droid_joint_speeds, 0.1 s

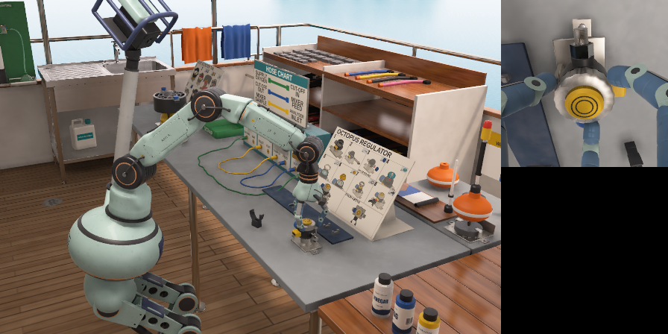R joints 28 32 73 6 65 167, 507 -274 85, 0 0 -100, -95 30 0, 59, tips 0 -38 146, 36 11 146, -28 25 146. Torso joints 154. Base. Camera 50 -1683 883, 17 91 -38, 98 -19 0

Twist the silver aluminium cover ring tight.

[0.00, 0.00, 0.00, 0.00, 0.00, 0.00, 0.53, 0.000, 0.000, 0.000, -0.013, 0.019, 0.000, -0.008, -0.017, 0.000, 0.000, 0.000, 0.000, 0.00]
